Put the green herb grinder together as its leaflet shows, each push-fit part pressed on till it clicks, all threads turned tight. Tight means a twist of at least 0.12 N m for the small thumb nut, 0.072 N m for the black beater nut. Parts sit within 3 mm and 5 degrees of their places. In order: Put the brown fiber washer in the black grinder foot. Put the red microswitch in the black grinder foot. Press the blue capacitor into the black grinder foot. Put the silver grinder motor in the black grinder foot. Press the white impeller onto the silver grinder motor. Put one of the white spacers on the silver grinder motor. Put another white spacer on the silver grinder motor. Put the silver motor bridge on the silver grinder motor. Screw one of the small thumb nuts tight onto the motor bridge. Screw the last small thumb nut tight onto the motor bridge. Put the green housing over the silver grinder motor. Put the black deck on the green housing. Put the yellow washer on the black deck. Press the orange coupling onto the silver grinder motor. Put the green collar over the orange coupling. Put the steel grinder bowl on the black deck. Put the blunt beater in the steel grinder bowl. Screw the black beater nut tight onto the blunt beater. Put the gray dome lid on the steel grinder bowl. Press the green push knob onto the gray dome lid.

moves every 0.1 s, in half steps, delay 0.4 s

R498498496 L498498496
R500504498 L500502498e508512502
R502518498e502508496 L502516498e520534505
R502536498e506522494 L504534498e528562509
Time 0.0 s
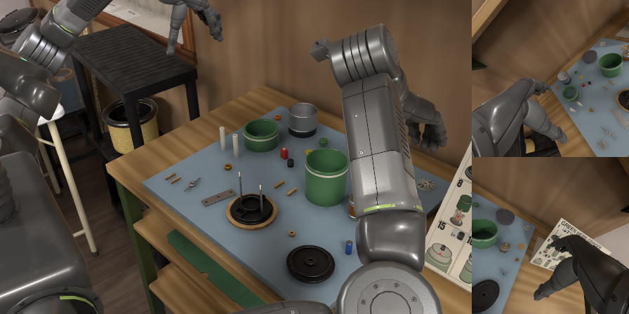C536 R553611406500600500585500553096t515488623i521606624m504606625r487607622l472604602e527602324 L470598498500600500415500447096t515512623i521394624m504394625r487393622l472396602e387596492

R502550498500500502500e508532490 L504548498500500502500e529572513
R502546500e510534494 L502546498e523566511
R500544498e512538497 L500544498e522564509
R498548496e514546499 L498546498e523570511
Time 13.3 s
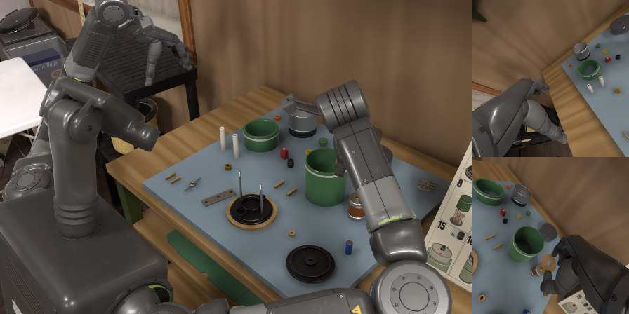C536 R538644443501600500547500588020t517522606i517570607m506544566r490542559l479540554e545633354 L449626520500600500425500433096t515512623i521394624m504394625r487393622l472396602e383638511

R395530513500474502500i500495499m500501499r500501498l500501499
R407536512500474500500t500501499i500497499r500501499
R426538508500474500500m500500501
R450540504502476502500t501502499i501496499r500499501l500499501
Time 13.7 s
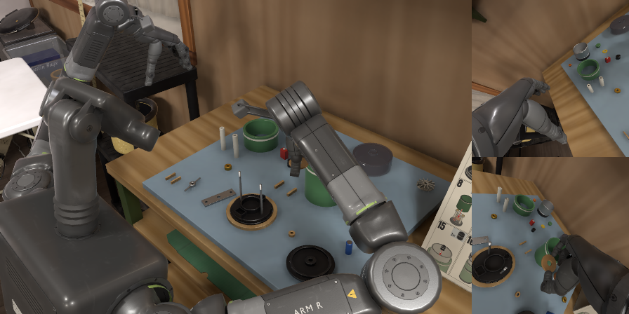C536 R516646446501600500534500594020t516522606i517570607m506544565r490542558l479541553e544632363 L449626521500600500425500433096t515512623i521394624m504394625r487393622l472396602e383638511

R474548499500482502500
R492556498500490500500
R500564498
R500558498
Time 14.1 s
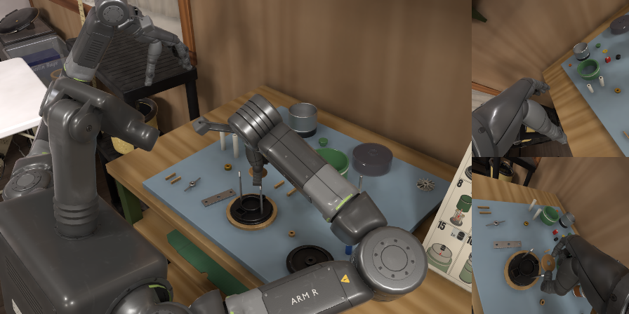C536 R498654449501600500516500599020t516523606i517570607m506545565r490543558l478542552e543636369 L449626521500600500425500433096t515512623i521394624m504394625r487393622l472396602e383638511

R500544498
R500526498
R500512496
hold
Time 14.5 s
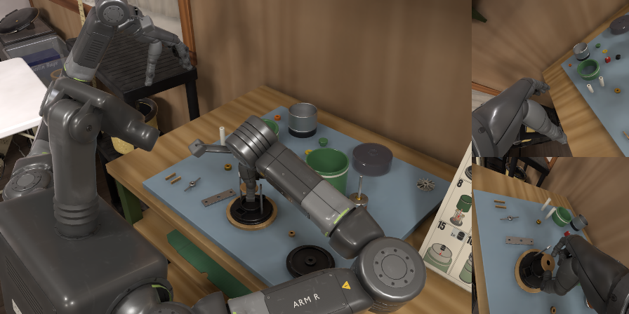C536 R496664449501600500510500600019t517523606i517570608m506544566r490542558l478541553e543642368 L449626521500600500425500434096t515512623i521394624m504394625r487393622l472396602e383638511

hold
hold
hold
hold
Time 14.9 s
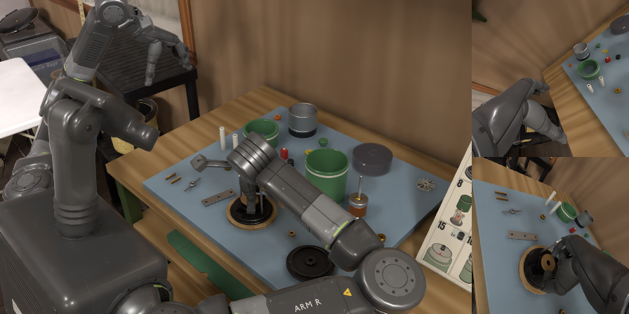C536 R496671449501600500510500600019t517523606i517570608m506544566r490542558l478541553e544646367 L449626521500600500425500433096t515512623i521394624m504394625r487393622l472396602e383638511

hold
R500498498
R502500496
R502502496
R500504496
R500504496
R500504496
R500504498
R500504498
